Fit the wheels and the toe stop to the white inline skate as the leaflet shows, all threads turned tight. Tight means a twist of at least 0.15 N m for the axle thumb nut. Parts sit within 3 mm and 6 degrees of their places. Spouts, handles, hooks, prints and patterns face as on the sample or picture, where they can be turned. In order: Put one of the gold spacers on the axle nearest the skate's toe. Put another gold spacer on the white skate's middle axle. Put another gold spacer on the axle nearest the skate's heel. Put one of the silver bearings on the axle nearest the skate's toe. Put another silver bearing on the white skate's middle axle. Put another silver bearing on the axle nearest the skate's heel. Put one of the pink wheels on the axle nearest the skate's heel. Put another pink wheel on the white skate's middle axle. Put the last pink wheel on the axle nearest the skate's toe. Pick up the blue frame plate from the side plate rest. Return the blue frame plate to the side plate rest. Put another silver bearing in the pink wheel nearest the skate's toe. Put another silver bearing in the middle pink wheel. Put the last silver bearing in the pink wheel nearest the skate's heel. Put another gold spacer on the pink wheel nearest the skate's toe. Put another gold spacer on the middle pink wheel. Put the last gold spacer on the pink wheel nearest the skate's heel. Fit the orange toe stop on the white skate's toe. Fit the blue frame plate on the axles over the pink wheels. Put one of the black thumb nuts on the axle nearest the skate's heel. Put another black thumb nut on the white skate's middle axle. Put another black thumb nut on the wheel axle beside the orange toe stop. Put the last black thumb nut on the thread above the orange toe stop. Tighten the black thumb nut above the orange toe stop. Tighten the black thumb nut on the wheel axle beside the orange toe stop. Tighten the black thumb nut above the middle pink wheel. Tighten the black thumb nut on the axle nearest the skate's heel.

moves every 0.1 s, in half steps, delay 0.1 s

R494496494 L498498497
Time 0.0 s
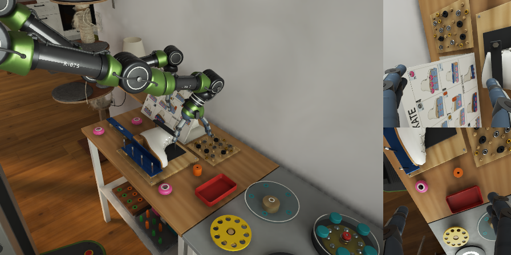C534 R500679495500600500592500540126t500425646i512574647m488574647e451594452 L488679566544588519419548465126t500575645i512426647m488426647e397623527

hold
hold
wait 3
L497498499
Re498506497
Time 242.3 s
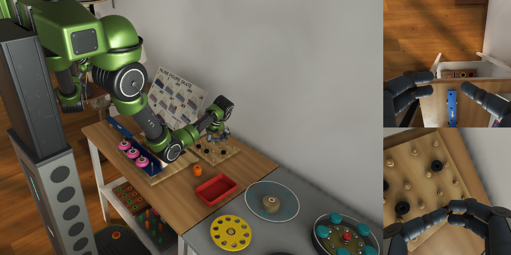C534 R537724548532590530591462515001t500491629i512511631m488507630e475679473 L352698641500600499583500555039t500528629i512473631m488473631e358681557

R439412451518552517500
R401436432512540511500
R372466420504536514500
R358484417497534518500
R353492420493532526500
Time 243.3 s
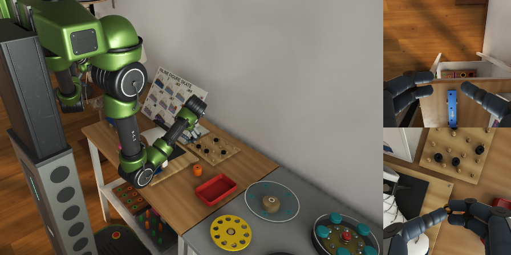C534 R494709525518597515588491453001t500491629i512511631m488507631e449688447 L352698641500600499583500555039t500528629i512473631m488473631e358681557

R334498477485536521500
R334498484488536519500
R333498494493536519500
R335500500493536516500
R338508505497534514500
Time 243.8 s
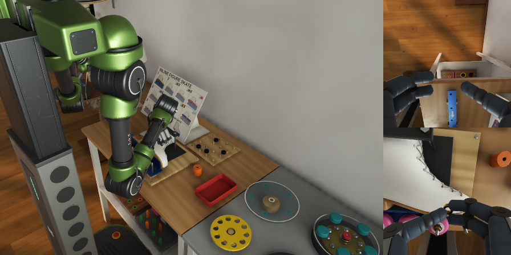C534 R461709520506600502575497433001t500491629i512511631m488507631e442687433 L352698641500600499583500555039t500528629i512473631m488473631e358681557

R348516510499532510500
R382530508500524507500
R422538507502516503500
R459532502501510502500
hold
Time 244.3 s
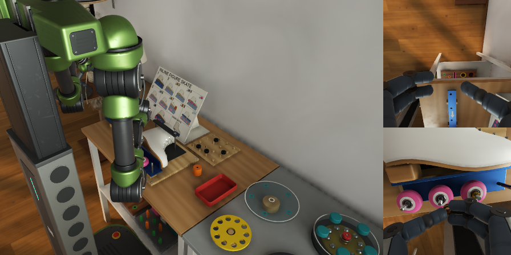C534 R433713522500600499560499420001t500491629i512511631m488507631e447686426 L352698641500600499583500555039t500528629i512473631m488473631e358681557

Ri500497498m500500501
hold
hold
R499508506m500500499
R500516512
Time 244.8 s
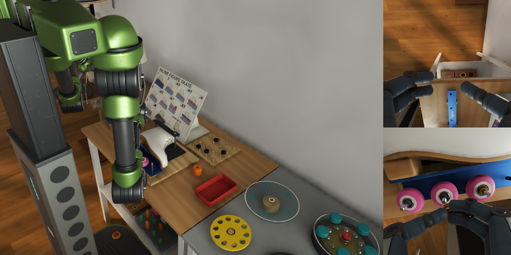C534 R431715522500600499558500419001t500491628i512511631m488508631e447686426 L352698641500600499583500555039t500528629i512473631m488473631e358681557

R499520510
R499522506
R500522500
R501528497
R501534497
